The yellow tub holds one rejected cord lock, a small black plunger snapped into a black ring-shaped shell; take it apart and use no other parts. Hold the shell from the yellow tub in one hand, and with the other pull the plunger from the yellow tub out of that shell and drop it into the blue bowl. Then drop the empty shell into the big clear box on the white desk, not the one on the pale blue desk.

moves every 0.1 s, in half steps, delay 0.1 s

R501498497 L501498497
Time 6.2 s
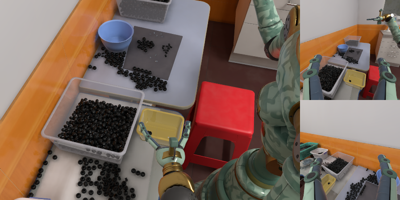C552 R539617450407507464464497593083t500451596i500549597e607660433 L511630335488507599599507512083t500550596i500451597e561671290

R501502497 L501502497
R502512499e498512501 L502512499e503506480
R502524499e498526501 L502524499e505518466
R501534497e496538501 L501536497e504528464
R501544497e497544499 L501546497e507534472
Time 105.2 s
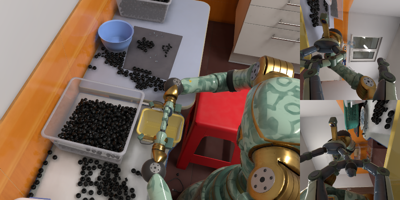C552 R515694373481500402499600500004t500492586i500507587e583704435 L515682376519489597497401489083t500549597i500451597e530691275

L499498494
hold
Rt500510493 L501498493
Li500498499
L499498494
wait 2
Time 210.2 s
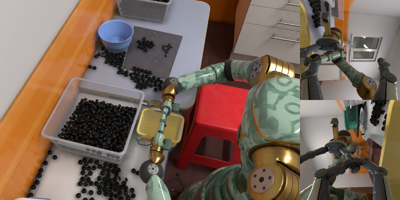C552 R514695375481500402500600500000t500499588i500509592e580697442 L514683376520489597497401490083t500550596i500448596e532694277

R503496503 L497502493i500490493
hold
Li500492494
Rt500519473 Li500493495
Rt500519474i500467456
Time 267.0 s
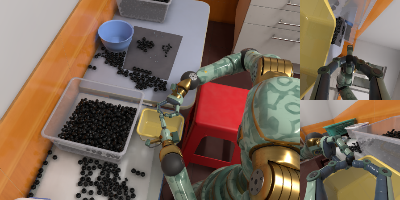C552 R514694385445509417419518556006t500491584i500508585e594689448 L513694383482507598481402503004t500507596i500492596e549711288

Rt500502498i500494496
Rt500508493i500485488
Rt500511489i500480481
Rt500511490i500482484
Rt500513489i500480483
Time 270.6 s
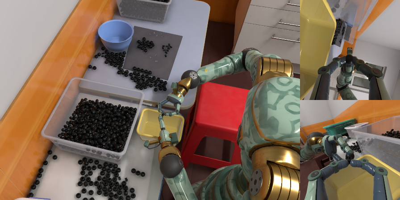C552 R514694387445508417419518556002t500493586i500505586e595689449 L512694383482507598481402503003t500506596i500492596e552712290

Rt500516481i500479479 Lt500488494i500521487
R502498499t500515483i500482486 Lt500493497i500515493
Rt500511491i500492503
Rt500511491i500495506 Lt500491496
Rt500512489i500494503 Li500514493
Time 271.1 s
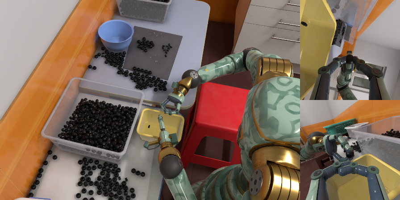C552 R515694387445509417419518556000t500497583i500491573e596689449 L512694382482507598481402503004t500508596i500493596e552712289

Rt500507495i500503507
Rt500505496i500505508
hold
Rt500507494i500502506
Rt500505495i500504507
Rt500503497i500506508
Rt500501499i500508510
hold
Rt500501498
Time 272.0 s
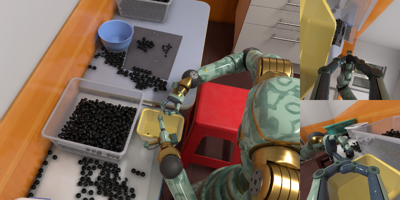C552 R515694387445509417419518556000t500497586i500493576e596689449 L512694382482507598481402503004t500507596i500493596e552712289

Rt500501498i500508509
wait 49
R496486511505500496500t500500498i500509508 L498490479t500491496i500512494
R490476522511498491500t500493500i500516510 L492482460t500492497i500511495
R486480513524494481500t500486499i500524509 L489478448t500493497i500510495
R487490501537492469500t500485498i500524507 L486476443i500510496
R488492497543494464500 L487476440t500493497i500509496
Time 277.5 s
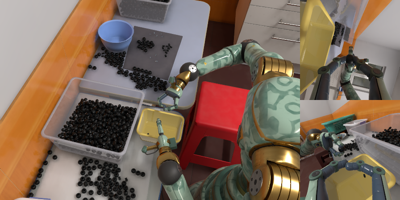C552 R513691390448520417419519556003t500490587i500504583e591680454 L510691375482507598481402503005t500508597i500492596e551709283

R486494497545496463500 L487476440
R485494496545498463500t500498500i500504500 L487474440t500494497i500509496
R485494496544500461500 L488476442
R487496495541508463500t500500499 L489478448
R491498493538520466500 L491482458
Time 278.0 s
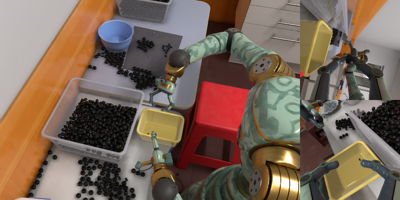C552 R509691389466567434424522561030t500479585i500520585e574673455 L507685359482507598481402503005t500508597i500492596e551701269

R494500492535534470500 L496488476t500494498i500508497
R496502491530542474500
R496504491527546477500
R497504493526548480500
R497506493522552486500
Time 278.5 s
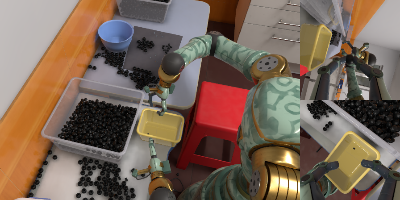C552 R507692388472590467452517586030t500479584i500520585e557672449 L505683354482507598481402503005t500508597i500492597e552698266

R499508492519554494500
R501510493514554503500
R502512495510554509500
R503512497508550509500e479500483
R503510497507542510500e480486489
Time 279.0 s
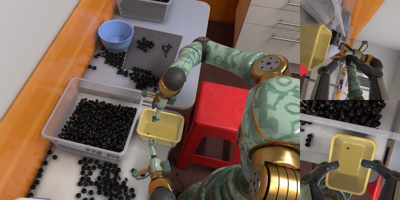C552 R506695387467594497500503600030t500479584i500520585e547674442 L505683354482507598481402503005t500508597i500492597e552698266

R501506497505526507500e487486495
hold
hold
hold
Rt500499502i500501502
Rt500493508i500507508
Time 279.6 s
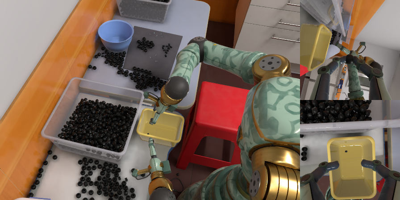C552 R506697387463593508520500598030t500479584i500520585e544671440 L505683354482507598481402503005t500508597i500492597e553698266

Rt500483512i500517512
Rt500477510i500524510
Rt500481505i500521504
Rt500487500
hold
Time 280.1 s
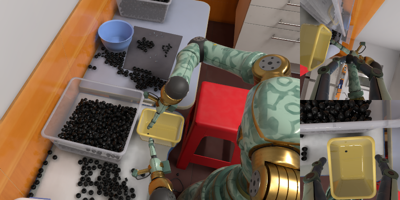C552 R506697387463593508520500598081t500455597i500547597e544671440 L505683354482507598481402503005t500508597i500492597e553698266

hold
hold
R502498499501492502500t500508500i500487500
R504500498503482501500t500513500
R504502498504478500500t500512500i500489500
R502502499504478500500t500509500i500489500
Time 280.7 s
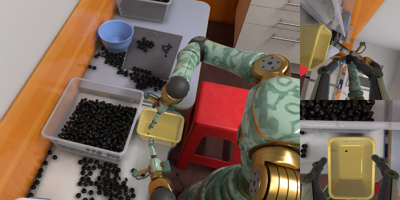C552 R506697386463593506511498599066t500460597i500538597e545671441 L505683354482507598481402503005t500508597i500492597e553698266

R500500500504478500500t500506500i500488500
R502500499505478502500t500505500i500489500
R502502499505478502500t500505500i500489500
R502502499503478501500t500506500i500488500
R502502499503478501500t500507500i500489500
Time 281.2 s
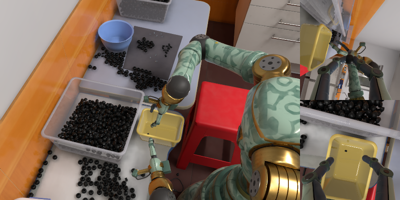C552 R506698386461592502491494599042t500470597i500523597e546670442 L505683354482507598481402503005t500508597i500492597e553698266

R502502499505478502500t500508500i500494500
R502500499505478502500t500512500i500496500
R502500499503478503500t500506500i500497499
R502502499503478503500t500505499i500490497
R504502498505478502500t500504500i500499500
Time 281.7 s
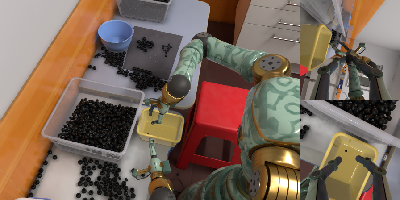C552 R506698386459591497471490595020t500482597i500513597e548669444 L505683354482507598481402503005t500508597i500492597e553698266

R502502499505478502500t500505499i500496499
R501500497506478504500t500503500i500504501
R501500497504480505500t500501500
R502502499504480505500
R502502499506478504500
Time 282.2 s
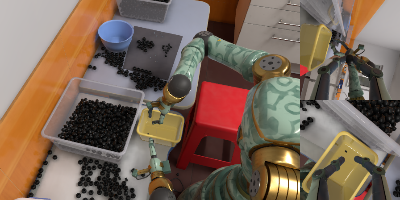C552 R506699385458590493453485587015t500487596i500512596e549669445 L505683354482507598481402503005t500508597i500492597e553698266

R502502499506478504500
R502500499503478503500
R502504499503480503500
R499518498503488503500
R496534495
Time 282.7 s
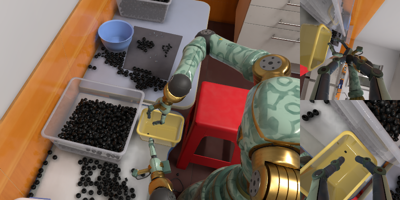C552 R505700385456589489438479576016t500486596i500513597e551668446 L505683354482507598481402503005t500508597i500492597e553698266

R494542496
R494540496
R497536497
R499534498
R499530498
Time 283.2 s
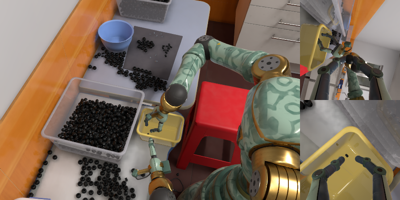C552 R504711384456589489438479575016t500486596i500513597e551673445 L505683354482507598481402503005t500508597i500492597e553698266

R499526498
R500516500
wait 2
R502498499
hold
R502504499
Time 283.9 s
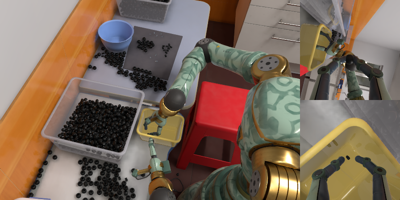C552 R503716384456589489438479575016t500486596i500513597e552676444 L505683354482507598481402503005t500508597i500492597e553698266

R502510499
R502512499
R503512501
R503512501
R502512499
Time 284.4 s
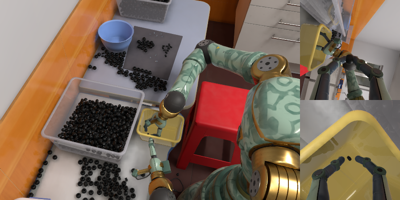C552 R503719384456589489438479575016t500486596i500513597e552677444 L505683354482507598481402503005t500508597i500492597e553698266

hold
hold
R501500502
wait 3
Rt500504500i500495500
hold
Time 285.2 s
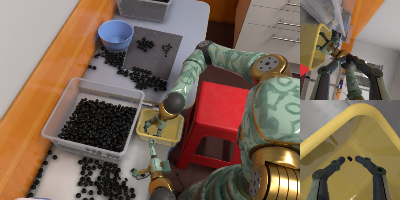C552 R503720384456589489438479575015t500487596i500513597e553678444 L505683354482507598481402503005t500508597i500492597e553698266

Rt500504500
Rt500504500i500495500
Rt500504500i500495500
Rt500504500i500495500
Rt500504500i500495500
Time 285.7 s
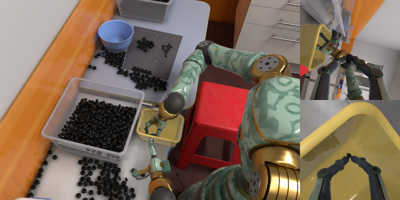C552 R503720384456589489438479575001t500494596i500506597e553678444 L505683354482507598481402503005t500508597i500492597e553698266

Rt500502500i500498499
Rt500504498i500492496
Rt500505498i500491496
Rt500505498
hold
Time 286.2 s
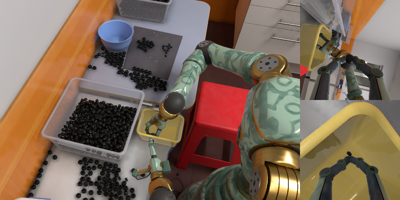C552 R503720384456589489438479575000t500496596i500502596e553678444 L505683354482507598481402503005t500508597i500492597e553698266

hold
hold
R505492502t500502499i500495497
R509484505499498498500t500487502i500511502
R511484504502488495500t500471501i500530501
R509490501502480490500t500467500i500535500
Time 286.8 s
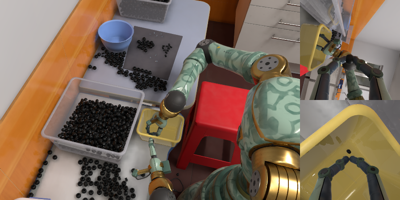C552 R504718384458590488436480574007t500489598i500507598e553677444 L505683354482507598481402503005t500508597i500492597e553698266

R509492496503474488500
R508494494503472486500t500489498
R508494494501470487500
R508494494501470487500
R507494495500472489500
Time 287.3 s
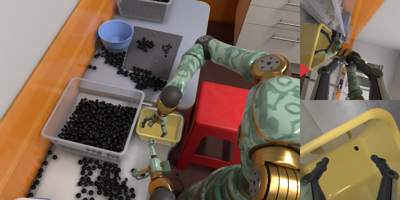C552 R506717383471594482420486558066t500461597i500538597e552674445 L505683354482507598481402503005t500508597i500492597e553698266

R507494495500472489500
R508494494499470487500
R508494494497470488500
R508494494498472490500
R507494495499476492500
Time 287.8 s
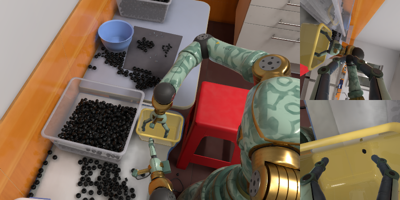C552 R508716382487596475406496534067t500460596i500539597e550671444 L505683354482507598481402503005t500508597i500492597e553698266

hold
R502500499499496498500
R502502499
R502502499
R502502499
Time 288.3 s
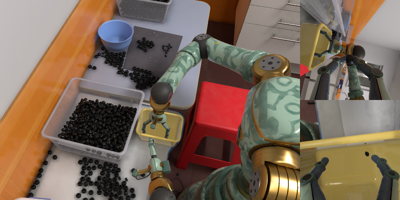C552 R509715381494596473403500523067t500460596i500539597e548671444 L505683354482507598481402503005t500508597i500492597e553698266

R501502497
hold
R502500499
R502502499
hold
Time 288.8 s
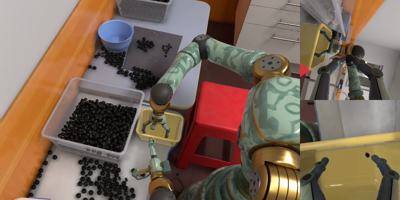C552 R509716381494596473403500523067t500460596i500539597e548671443 L505683354482507598481402503005t500508597i500492597e553698266

hold
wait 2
R500502500
R498506501
R500508500
R503508501
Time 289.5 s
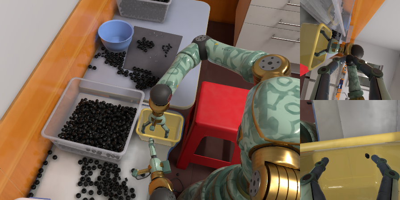C552 R508717381494596473403500523067t500460596i500539597e548672443 L505683354482507598481402503005t500508597i500492597e553698266

R503510501
R502510499t500502500i500499500
R504506498t500507501i500491501
R506500499t500504500i500497500
R506498499t500504500i500495500
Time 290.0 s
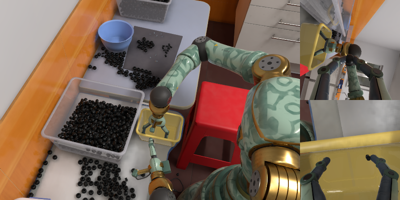C552 R509720381494596473403500523060t500464597i500535597e548673443 L505683354482507598481402503005t500508597i500492597e553698266

R506498498t500501499i500499499
R506498498t500499500i500496500
R506498499t500505500i500489499
Rt500501500i500501500
hold
